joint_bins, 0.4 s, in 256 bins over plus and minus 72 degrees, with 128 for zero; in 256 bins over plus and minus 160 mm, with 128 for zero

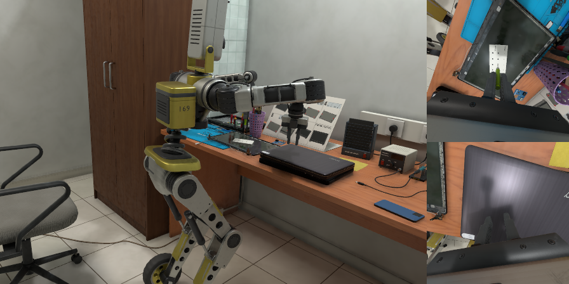R joints 102 37 -110 100 -84 73 23, 459 -143 856, 4 4 -100, 62 -79 0, 26. L joints 81 45 -73 107 -93 103 2, 425 189 906, -2 3 -100, 85 53 0, 10. Torso joints 334. Base. Camera -671 -1324 1320, 49 82 -29, 86 -50 4

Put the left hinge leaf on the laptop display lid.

128 128 128 128 128 128 128 61 128 116 125 122 125 127 125 0 128 128 128 128
